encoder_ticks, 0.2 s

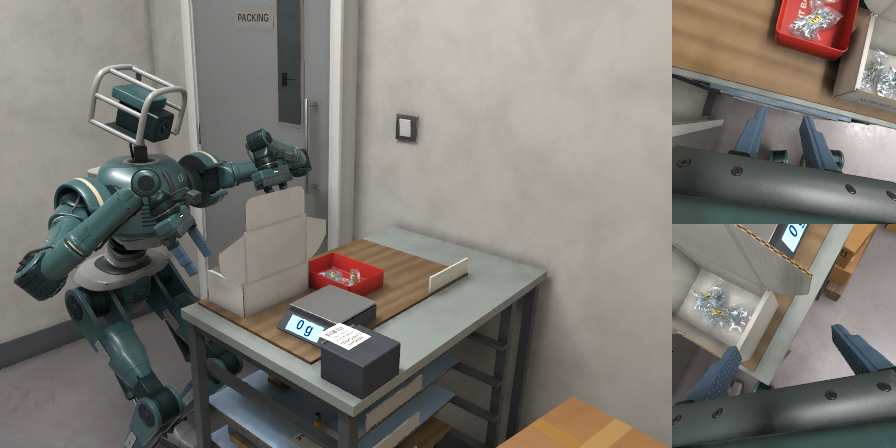R joints 73 51 -39 113 -100 102 22, 481 -221 160, 44 25 -86, 51 -86 1, 106. L joints 98 55 -63 129 -91 103 65, 399 192 163, 46 -5 -89, -12 -99 -1, 39. Torso joints 258. Base. Camera 1394 -1063 664, -51 79 -32, 84 55 2
2883,2623,1606,3329,910,3206,2294,106,3158,2668,1330,3515,1009,3214,2789,39,258,0,0,2048

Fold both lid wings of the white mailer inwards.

2970,2616,1514,3255,953,3222,2191,70,3169,2629,1329,3427,1038,3228,2653,39,252,0,0,2048
